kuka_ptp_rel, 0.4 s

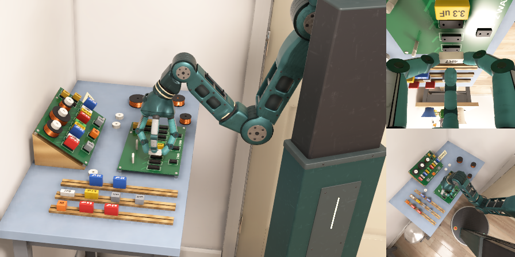R joints -67 11 123 1 -101 -140, 167 370 68, -39 18 -91, -77 -60 21, 24, tips 0 -26 152, 24 14 152, -6 4 146. Torso joints 678. Base. Camera -1089 795 949, 79 -33 -52, -35 -93 7

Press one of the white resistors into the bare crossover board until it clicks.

PTP_REL {A1 0.41, A2 -1.48, A3 -1.57, A4 0.25, A5 3.05, A6 -0.33}
GRIP(9.6)
SET_thumb({thumb_x 0.0, thumb_y 1.0, thumb_z 0.7})
SET_index({index_x 0.1, index_y 0.0, index_z 0.0})
SET_middle({middle_x -1.0, middle_y 0.6, middle_z -0.2})
